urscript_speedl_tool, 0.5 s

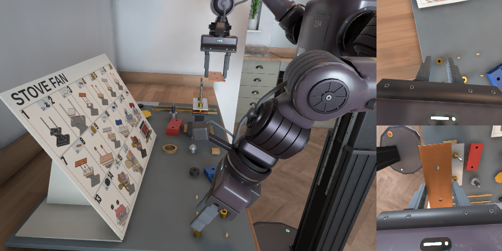R 99 163 799, 0 100 0, -100 0 3, 49. L 38 318 327, -44 89 13, 28 0 96, 30. Base. Camera 381, 2 40 91, 100 -5 0

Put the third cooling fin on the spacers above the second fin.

speedl(in_tool([0.008, 0.017, 0.005, 0.00, 0.00, 0.00]), a=5) # right
rq_move(163) # right
speedl(in_tool([0.000, 0.002, -0.001, 0.00, 0.00, 0.00]), a=5) # left
rq_move(184) # left
set_base([0.000, 0.000, 0.000])
